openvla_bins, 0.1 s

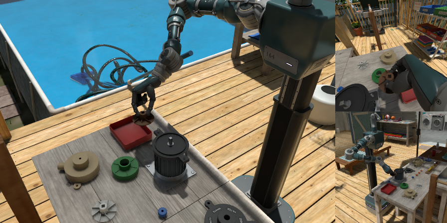R -89 4 1078, 2 100 -5, -100 2 -1, 9, tips 15 31 124, 15 64 125, 7 45 63, -10 42 56, -22 41 51. Base. Camera 856, 0 -79 -62

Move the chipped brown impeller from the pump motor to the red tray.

117 128 143 129 137 135 0 128 128 128 128 128 128 128 128 128 128 128 128 128 128 128 128 128 128
